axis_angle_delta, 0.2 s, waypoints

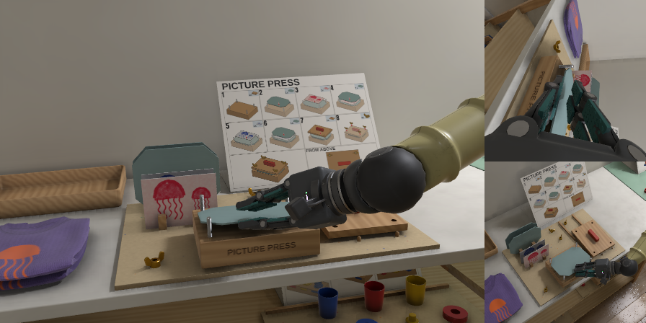R 659 124 98, 69 61 -38, 52 -5 86, 18. Base. Camera -13 318 376, 93 -25 -26, -26 -96 -4

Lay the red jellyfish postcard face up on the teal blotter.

position: -1.6 0.1 -0.6; rotation: 0.87 -0.28 0.40 0.1
base: 0.0 0.0 0.0
